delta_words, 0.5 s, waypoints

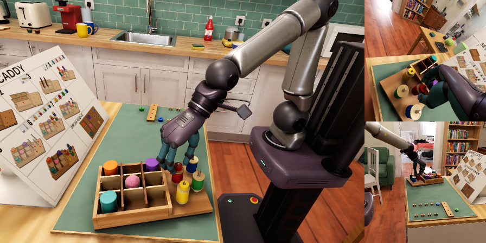R 26 366 398, 0 100 0, -80 0 -61, 30, tips 15 24 124, 24 70 125, 7 69 125, -10 42 60, -22 40 54. Base. Camera 1310, 5 52 85, 100 -10 0

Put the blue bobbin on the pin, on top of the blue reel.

R left 2 up 35 away 11 ccw 3 close 2t500501500i499500500m500500500r500498507l501500505 B500500500
